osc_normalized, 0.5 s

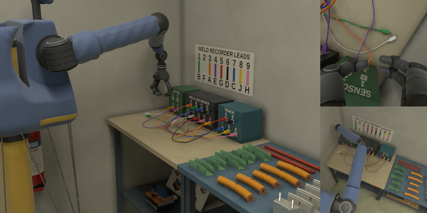R 873 184 132, 2 1 -100, -28 96 1, 24, tips 0 -24 159, 15 22 160, -15 22 160. Base. Camera -503 -1916 739, 52 81 -26, 84 -55 -2

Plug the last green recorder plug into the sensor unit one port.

[-0.173, 0.016, -0.120, 0.052, -0.096, 0.798, 0.69, 0.000, 0.000, 0.000, 0.000, 0.000, 0.000, 0.000, 0.000, 0.000, 0.000, 0.000, 0.000]
